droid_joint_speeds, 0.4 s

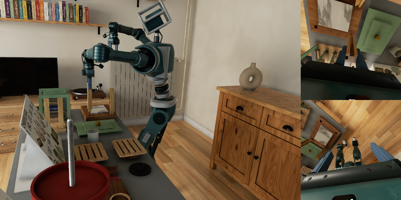R joints 123 36 -95 103 -61 98 -112, 397 -126 421, 0 0 -100, 0 -100 0, 110. L joints 107 61 -109 117 96 -83 -89, 400 263 235, 0 0 -100, -61 80 0, 26. Torso joints 441. Base. Camera -329 1637 593, 22 -94 -27, -97 -24 6

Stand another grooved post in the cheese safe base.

[0.00, 0.00, 0.00, 0.00, 0.00, 0.00, 0.00, 0.00, -0.03, -0.02, -0.13, -0.01, -0.08, 0.14, 0.00, 1.00, 0.000, 0.000, 0.000, 0.000]
